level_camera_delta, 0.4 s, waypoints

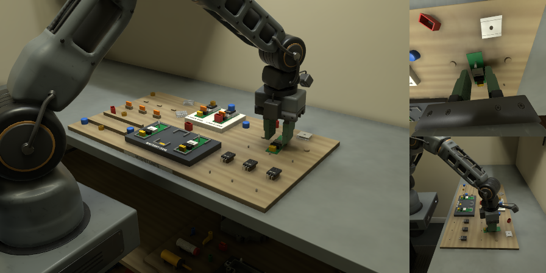R 158 382 811, 4 100 6, 84 0 -55, 31. Base. Camera 426, -1 43 90, 100 2 0

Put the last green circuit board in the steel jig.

R501512500500500500500 B500500500
